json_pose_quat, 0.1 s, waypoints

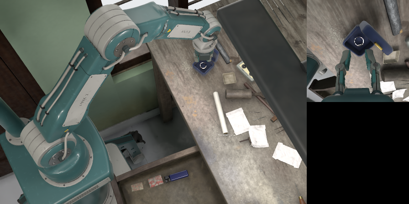R 550 67 65, 3 6 -100, 86 -50 0, 25. Camera 128 -508 1312, 15 39 -91, 86 -51 -7
{"arm": {"position": [0.550, 0.067, 0.065], "rotation": [0.016, -0.867, -0.498, -0.028], "gripper": 0.025}}

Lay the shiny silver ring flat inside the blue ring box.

{"arm": {"position": [0.519, 0.058, 0.135], "rotation": [0.017, -0.868, -0.496, -0.024], "gripper": 0.070}}
